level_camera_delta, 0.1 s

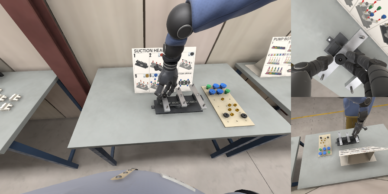R 107 449 412, 0 100 0, 74 0 68, 30, tips 0 -27 177, 15 25 178, -15 25 178. Base. Camera 577, 0 76 66, 100 0 0

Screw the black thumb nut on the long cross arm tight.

R502501500500455499501t500500500i500500500m500499500 B500500500
